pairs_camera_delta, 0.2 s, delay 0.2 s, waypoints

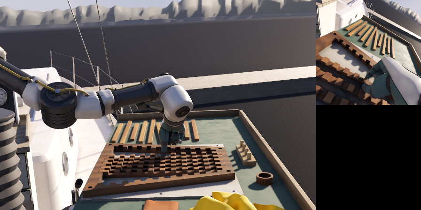R 18 152 1266, -13 96 26, 5 -25 97, 4, tips 15 34 125, 16 61 126, 7 45 63, -10 43 55, -22 42 51. Base. Camera 448, -5 -98 -21

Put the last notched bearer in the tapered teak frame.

position x=+1 y=-3 z=-1 rotation rx=+0.4 ry=+0.0 rz=+0.1 grip=+6 thumb thumb_x=+0 thumb_y=-4 thumb_z=+0 index index_x=-1 index_y=+4 index_z=+0 middle middle_x=+0 middle_y=+0 middle_z=+0 ring ring_x=+0 ring_y=+0 ring_z=+0 little little_x=+0 little_y=+0 little_z=+0 | base forward=+0 left=+0 turn_left=+0.0
